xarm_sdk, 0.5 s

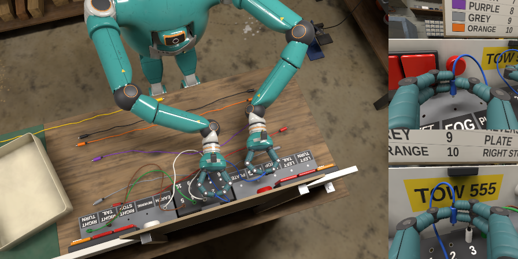R 773 -29 119, 97 -23 -5, -23 -97 2, 4, tips 0 -11 128, 12 10 130, -12 11 131. L 749 153 120, 97 -22 0, -22 -97 -6, 3, tips 0 11 129, 12 -8 130, -12 -11 130. Base. Camera 879 -145 1110, -33 11 -94, 29 96 1
right.set_servo_cartesian([773.0, -28.6, 119.3, 151.8, -87.0, 14.9])
right.set_gripper_position(27)
right.move_thumb(0.0, -10.6, 128.3)
right.move_index(11.5, 9.9, 130.3)
right.move_middle(-11.5, 11.3, 130.9)
left.set_servo_cartesian([749.2, 152.6, 120.2, -87.7, -86.8, -105.2])
left.set_gripper_position(23)
left.move_thumb(0.0, 11.1, 129.1)
left.move_index(11.5, -8.2, 130.0)
left.move_middle(-11.5, -10.7, 130.4)
base.move(0.0, 0.0, 0.0)

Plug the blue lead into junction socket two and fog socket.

right.set_servo_cartesian([774.0, -23.1, 85.0, 114.2, -86.5, 47.0])
right.set_gripper_position(0)
right.move_thumb(0.0, 7.2, 115.9)
right.move_index(11.5, -6.0, 120.9)
right.move_middle(-11.5, -6.7, 119.9)
left.set_servo_cartesian([754.2, 148.3, 89.4, -74.3, -87.2, -115.3])
left.set_gripper_position(0)
left.move_thumb(0.0, -7.6, 115.6)
left.move_index(11.5, 6.2, 120.8)
left.move_middle(-11.5, 6.3, 120.1)
